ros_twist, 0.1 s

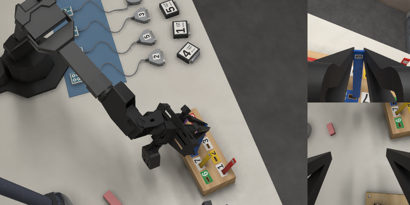R 287 -185 185, -13 64 -76, 98 -1 -18, 66. L 412 30 118, 81 -1 -59, 14 -97 22, 11. Camera 140 -490 1230, 14 49 -86, 93 -36 -5

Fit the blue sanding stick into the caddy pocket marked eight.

right_twist: {linear: {x: 0.000, y: 0.000, z: 0.000}, angular: {x: 0.00, y: 0.00, z: 0.00}}
right_gripper: {position: 0.066}
left_twist: {linear: {x: -0.001, y: 0.005, z: -0.013}, angular: {x: 0.00, y: 0.00, z: 0.00}}
left_gripper: {position: 0.001}
